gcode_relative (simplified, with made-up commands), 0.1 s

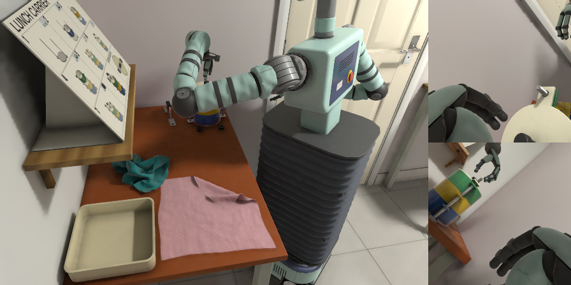R 302 -173 42, 59 41 -70, 58 39 72, 22, tips 13 22 105, 18 56 106, 4 56 105. L 444 141 223, 6 -2 -100, -42 91 -4, 35, tips 13 -16 105, 18 -63 106, 3 -63 105. Base. Camera -336 1055 753, 51 -63 -59, -77 -63 1

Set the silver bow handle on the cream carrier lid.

T1 G91 G1 X0.0 Y0.0 Z0.0 A0.0 B0.0 C0.0 S21.5
T2 G91 G1 X0.0 Y0.0 Z0.7 A0.0 B0.0 C0.0 S35.4
